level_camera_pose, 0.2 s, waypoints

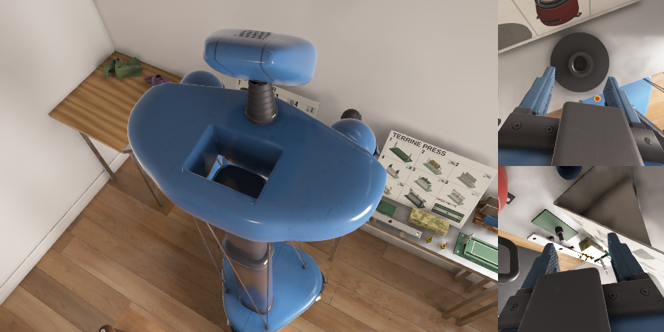R 434 1376 893, 44 85 -27, 78 -23 58, 72. L -25 1462 1004, 33 93 18, 50 -1 -86, 71. Base. Camera 1549, -5 85 53, 100 6 0
R609844473544585473578477558072 L494865501533593518550499414071 B500500500

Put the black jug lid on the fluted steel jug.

R611842460544585472582474551072
